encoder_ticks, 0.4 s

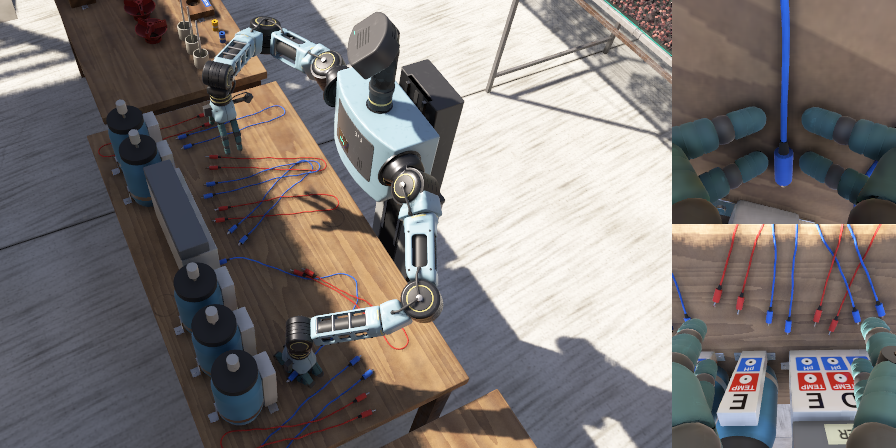R joints 65 74 -53 125 -88 105 139, 382 -290 243, 0 0 -100, 0 100 0, 112, tips 19 -66 131, 19 66 131, -19 66 131, -19 -66 131. L joints 43 65 -65 90 -109 72 138, 448 379 -7, 0 0 -100, -39 92 0, 22, tips 19 19 109, 19 -19 109, -19 -19 109, -19 19 109. Torso joints 724. Base. Camera 749 1036 1626, -30 -52 -80, -90 44 5
2788,2889,1448,3468,1048,3238,3628,112,19,-66,131,19,66,131,-19,66,131,-19,-66,131,2537,2785,1306,3075,804,2862,3613,22,19,19,109,19,-19,109,-19,-19,109,-19,19,109,724,0,0,2048

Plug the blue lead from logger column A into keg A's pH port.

2789,2887,1448,3466,1047,3239,3628,112,19,-66,131,19,66,131,-19,66,131,-19,-66,131,2534,2782,1304,3071,802,2858,3612,5,19,9,109,19,-10,109,-19,-10,109,-19,10,109,724,0,0,2048
